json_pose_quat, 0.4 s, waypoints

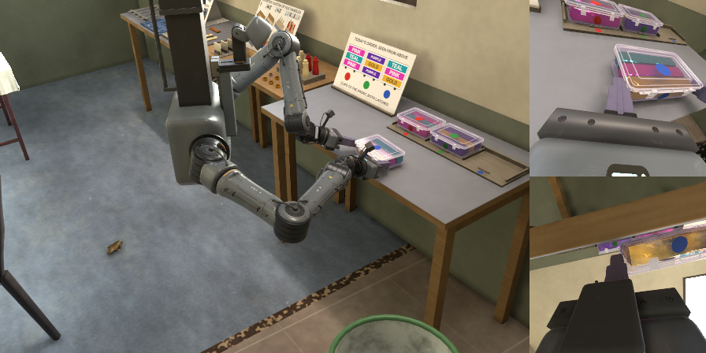R 642 -58 840, 80 51 -31, -52 85 4, 0. L 564 115 840, 93 8 -36, 13 -98 11, 0. Base. Camera 243 -1669 1857, -2 84 -54, 100 -2 -6
{"right": {"position": [0.642, -0.058, 0.840], "rotation": [0.560, -0.210, 0.782, 0.175], "gripper": 0.000}, "left": {"position": [0.564, 0.115, 0.840], "rotation": [0.009, 0.820, 0.087, 0.566], "gripper": 0.000}, "base": [0.000, 0.000, 0.000]}

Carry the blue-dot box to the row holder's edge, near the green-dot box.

{"right": {"position": [0.642, -0.053, 0.842], "rotation": [0.560, -0.214, 0.779, 0.184]}, "left": {"position": [0.570, 0.106, 0.842], "rotation": [0.019, 0.818, 0.083, 0.569]}}
